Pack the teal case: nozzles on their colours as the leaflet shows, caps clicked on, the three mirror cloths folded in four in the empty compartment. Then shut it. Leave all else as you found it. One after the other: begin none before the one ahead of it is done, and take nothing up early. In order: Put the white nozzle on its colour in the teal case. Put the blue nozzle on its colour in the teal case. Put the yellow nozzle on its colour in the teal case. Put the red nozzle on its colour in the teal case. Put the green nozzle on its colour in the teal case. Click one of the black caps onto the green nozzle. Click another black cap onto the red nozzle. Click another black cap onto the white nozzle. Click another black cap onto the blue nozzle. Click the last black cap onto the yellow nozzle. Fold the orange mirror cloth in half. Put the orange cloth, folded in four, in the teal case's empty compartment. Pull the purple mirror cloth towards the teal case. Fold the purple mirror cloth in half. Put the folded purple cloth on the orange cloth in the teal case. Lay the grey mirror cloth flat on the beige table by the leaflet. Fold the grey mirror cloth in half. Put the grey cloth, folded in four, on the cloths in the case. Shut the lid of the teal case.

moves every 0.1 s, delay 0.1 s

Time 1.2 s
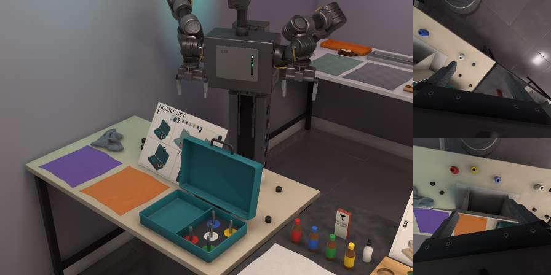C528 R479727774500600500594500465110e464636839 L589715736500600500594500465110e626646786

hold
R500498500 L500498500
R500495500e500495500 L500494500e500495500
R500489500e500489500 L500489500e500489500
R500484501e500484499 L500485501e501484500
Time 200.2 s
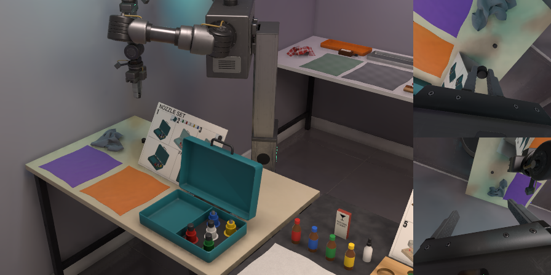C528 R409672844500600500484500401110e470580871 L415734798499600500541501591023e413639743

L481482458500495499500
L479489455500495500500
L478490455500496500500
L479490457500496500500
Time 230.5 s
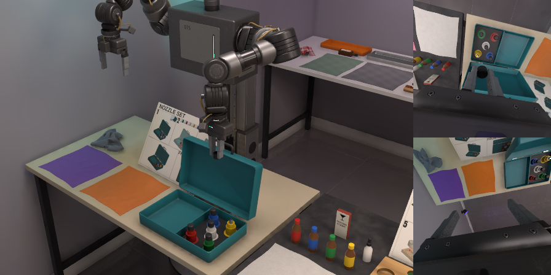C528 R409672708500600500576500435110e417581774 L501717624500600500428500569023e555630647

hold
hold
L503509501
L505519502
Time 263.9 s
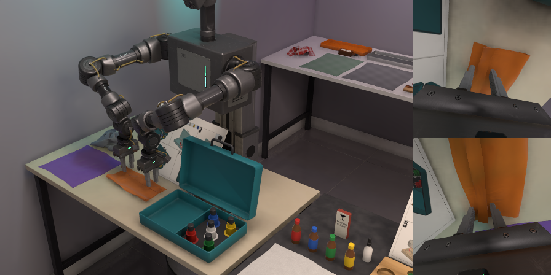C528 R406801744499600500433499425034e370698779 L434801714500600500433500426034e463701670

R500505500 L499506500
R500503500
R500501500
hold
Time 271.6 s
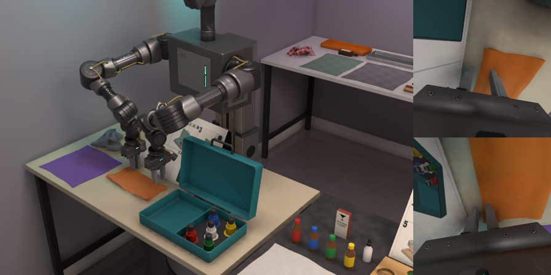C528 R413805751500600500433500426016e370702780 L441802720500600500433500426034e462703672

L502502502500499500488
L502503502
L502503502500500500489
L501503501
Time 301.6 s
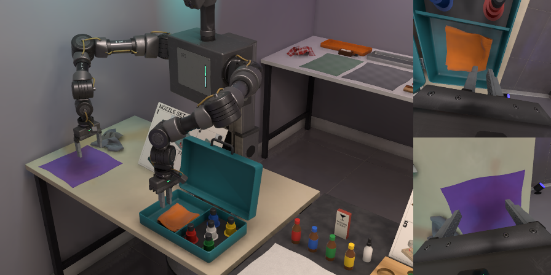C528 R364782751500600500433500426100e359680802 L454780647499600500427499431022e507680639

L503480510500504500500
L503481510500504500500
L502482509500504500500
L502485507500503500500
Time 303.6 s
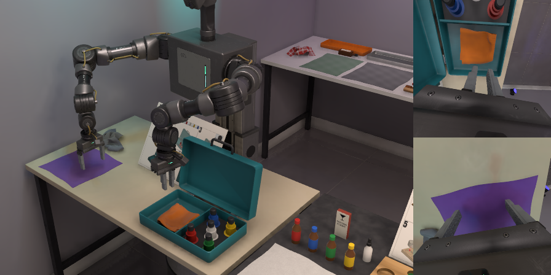C528 R367799748500600500433500426100e361692797 L457766654499600500421500439022e510671639

R501520499
R501512499499501500500
R500506500
hold
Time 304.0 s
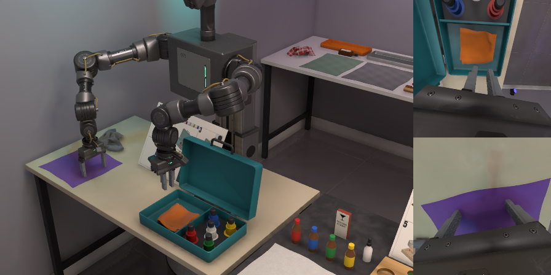C528 R367805748500600500433500426100e362696795 L457767654499600500421500439022e510671639

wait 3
R500500500
R500501500
hold
R501501500
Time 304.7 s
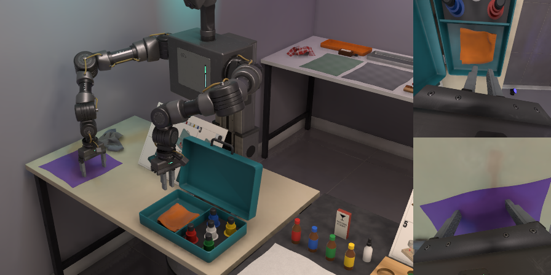C528 R367805748500600500432500426100e362697796 L457766654499600500421500439022e510671639

R501501500
R502502498
R505501495
R510501492
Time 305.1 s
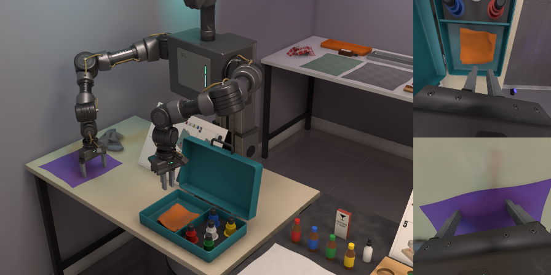C528 R367806747500600500432500426100e362698795 L457766654499600500421500439022e510671639

R514501489
R517501486
R518501485
R519501484
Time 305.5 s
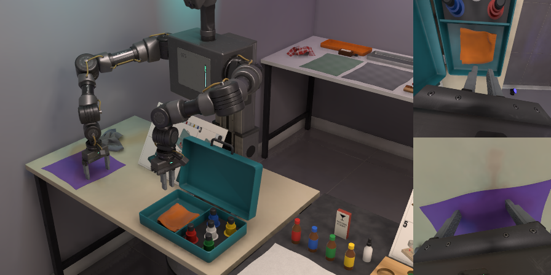C528 R372806743500600500433500426100e364699791 L457766654499600500421500439022e510671639

R519501484
R519501484
R519501484
R519501484
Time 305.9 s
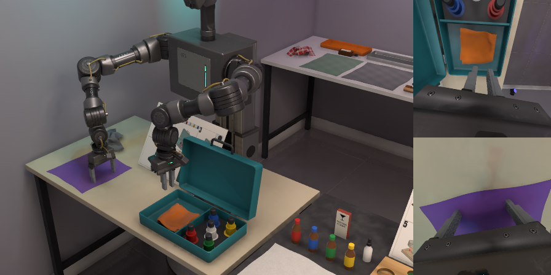C528 R380806736500600500433500426100e368700783 L457766654499600500421500439022e510671639

R519501484
R519501484
R519501483
R519501483
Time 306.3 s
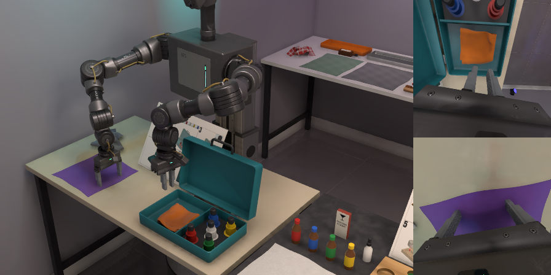C528 R389806728500600500433500426100e373701774 L457766654499600500421500439022e510671639

R519501484
R519501484
R519501484
R519501484
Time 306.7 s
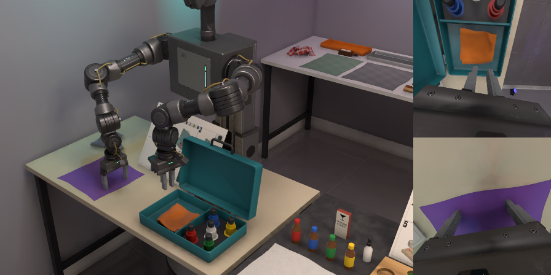C528 R396806722500600500433500426100e378702769 L457766654499600500421500439022e510671639

R519501484
R519501484
R519501484
R519501484
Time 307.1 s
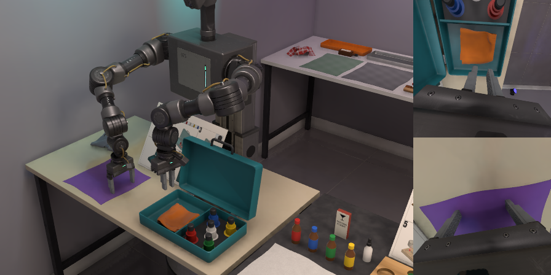C528 R404806715500600500433500426100e384704762 L457766654499600500421500439022e510671639

R519501484
R519501484
R519501484
R519501484
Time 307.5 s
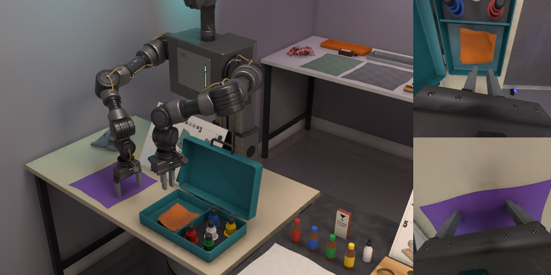C528 R412806708500600500433500426100e391705756 L457766654499600500421500439022e510671639

R519501484
R517501485
R515501487
R512501489
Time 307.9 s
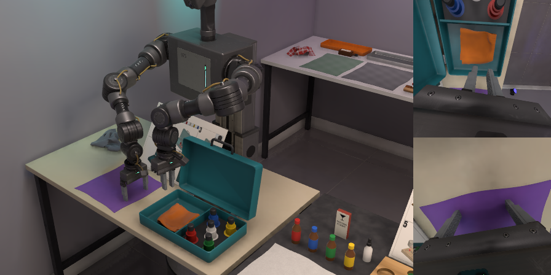C528 R419806701500600500432500426100e400706750 L457766654499600500421500439022e510671639

R509501492
R505501496
R502501498
hold
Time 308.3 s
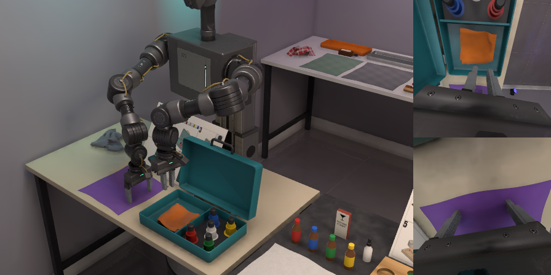C528 R424806697500600500433500426100e405706747 L457766654499600500421500439022e510671639

hold
R499494501 L495501506500498500500
R497486502500500500490 L490503512500496500500
R492479506500500500460 L486503518500495499500
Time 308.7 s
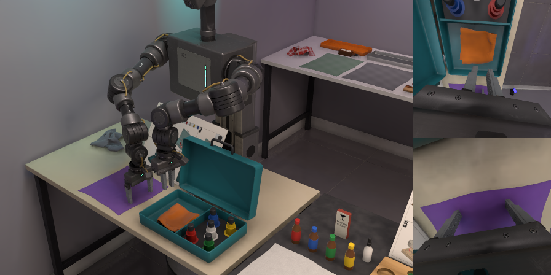C528 R424805697500600500433500426100e405706747 L456767655499600500422500438022e510672640

R488477510500500500460 L483504523500494499500
R482481516500500500460 L481505526500494500500e474501509
R477487521500500500472 L480506527500494500522
R474490523 L479508526500495500500
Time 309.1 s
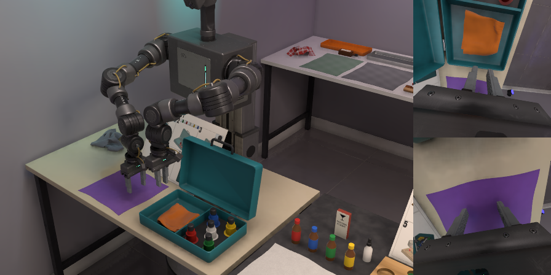C528 R419797701500600500433500426060e397699751 L449769664500600500427500432022e500673643

R473492523 L478510526500497500500
R473492523 L479512525500498500500
R473491523501499500500 L479512525
R474491523 L479512525500499500500
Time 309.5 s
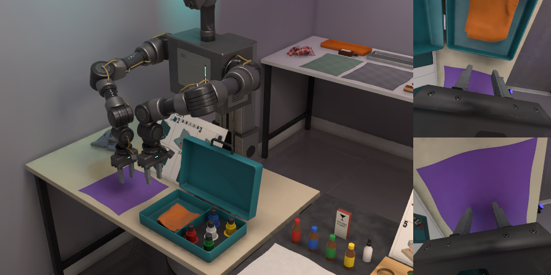C528 R408793711500600499433499426044e384695760 L441773675500600500431500428044e488676648

R474491523 L479512525
R473491524 L479513525500499500500
R474491523 L479513524e474509519
R477492521 L482511522
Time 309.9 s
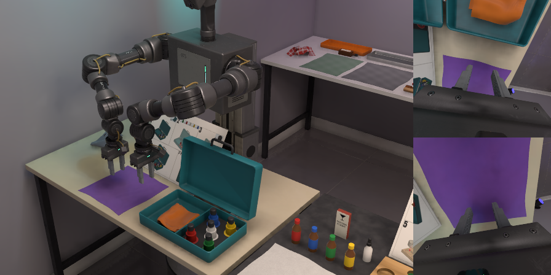C528 R397789721500600500433500426044e375691771 L432778686500600500432500427044e477682656

R481494517 L485509518500499501500
R486496513 L489507514
R490496509 L493505509
L496502505
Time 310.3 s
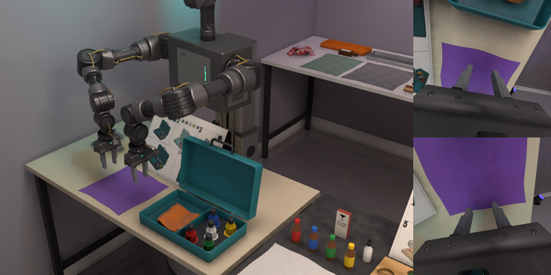C528 R388786729500600500433500426044e369688779 L425782694500600500433500426044e469685662

R498499501
R500500500
hold
R501501500 L500501500
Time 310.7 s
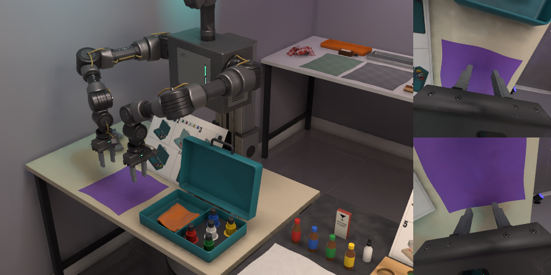C528 R387786730500600500433500426044e368688781 L424783696500600500433500426044e468686663

R500505500 L499506500
R500510500 L499512501
R500517500500501500500 L498519501
R500522500 L497524501500501500500
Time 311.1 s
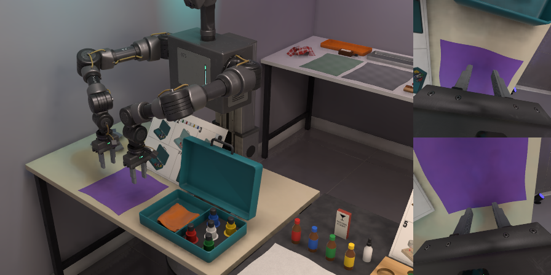C528 R387789730500600500433500426044e369691780 L424787696500600500433500426044e467689664

R500524501 L497526502
R500524500500501500500 L497527502500501500500
R500523500 L498526502500501500500
R500522500499501500500 L498525502500501500500e496515507
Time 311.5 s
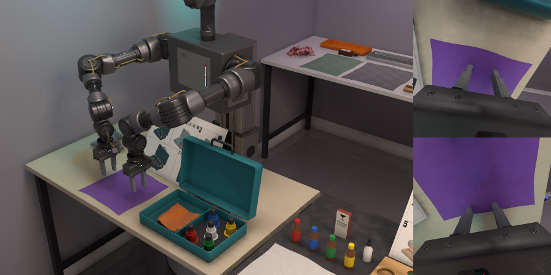C528 R387798730500600500432500427044e370697779 L423796697500600500432500427044e466696666

R500516500 L498519502
R500511501 L499512502
L499505501
hold
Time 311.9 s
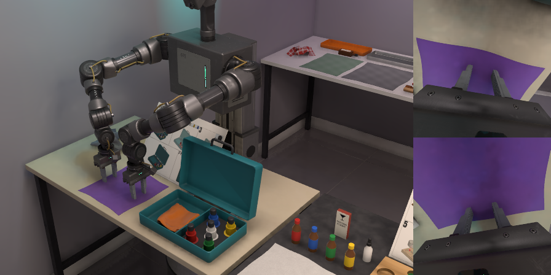C528 R387805730500600500431500427044e370702779 L422805697500600501431501427044e464701669

hold
hold
R500500500
R500501500 L500501500
R500502500
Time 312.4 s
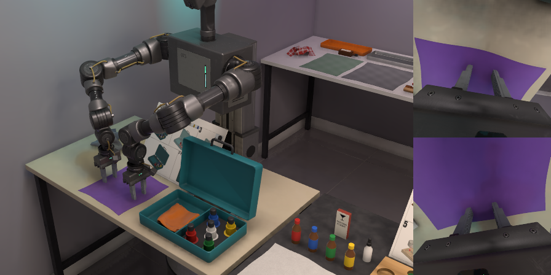C528 R387805730500600499431500427044e371702779 L422805697500600500431501427044e464702669

R500502500 L500502500
R501502500 L500502500
R501503501 L501503500
R500503501500500500490 L500502500500500500493
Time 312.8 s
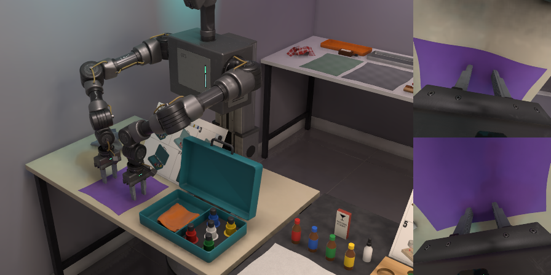C528 R387806730500600500431500427044e371703779 L422806697500600500431501427044e464702669

R500503501500500500490 L500502500
R500502500
R499502500500500500503
R499503500500500500494 L500503500500500500490
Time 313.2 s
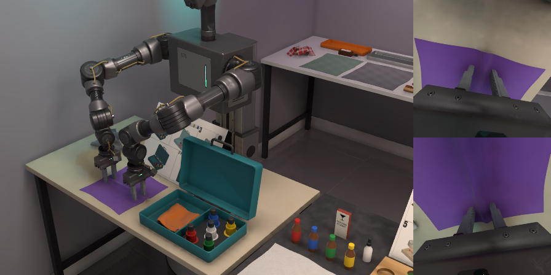C528 R387806731500600500431500427034e371703779 L422806697500600500431500427037e464702669

L501503500500500500490
R500502500 L501502500500500500503
hold
hold
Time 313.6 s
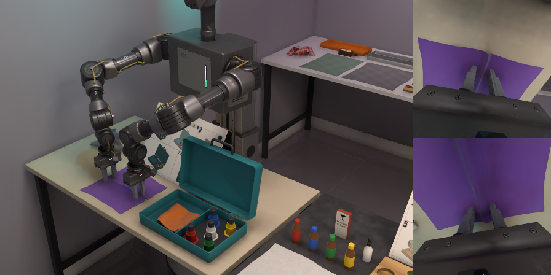C528 R387806731500600500431500427034e371703779 L422806697500600500431500427027e464703669

hold
R499502500500500500494 L500503500500500499492
hold
hold
